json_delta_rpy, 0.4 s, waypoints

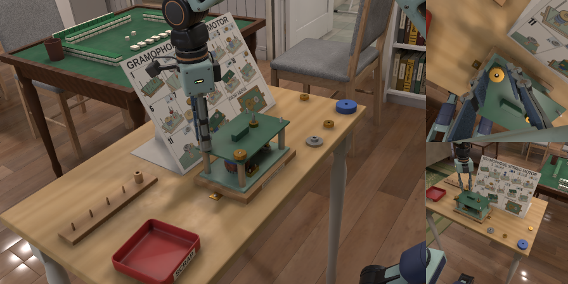R 552 -27 124, 0 -1 -100, 57 -82 1, 37. Camera 189 698 611, 36 -77 -53, -92 -37 -10

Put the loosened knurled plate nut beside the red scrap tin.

{"arm": {"position": {"x": -0.2, "y": 0.4, "z": 0.0}, "rotation": {"roll": 0.0, "pitch": -0.6, "yaw": -55.3}}}
